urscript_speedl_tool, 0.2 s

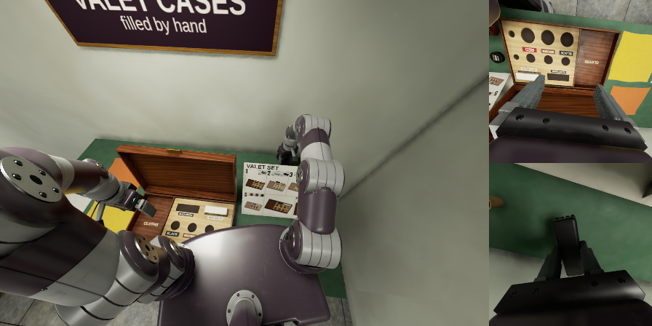R 232 772 559, 0 100 1, -94 0 -34, 37. L -361 544 188, -1 100 0, -98 -1 21, 94. Base. Head -8 55. Camera 1669, 0 82 57, 100 0 0

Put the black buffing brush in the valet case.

speedl(in_tool([-0.001, 0.000, -0.168, 0.00, 0.00, 0.00]), a=5) # right
rq_move(170) # right
speedl(in_tool([0.000, 0.000, 0.000, 0.00, 0.00, 0.00]), a=5) # left
rq_move(0) # left
set_base([0.000, 0.000, 0.00])
set_head([0.00, 0.00])
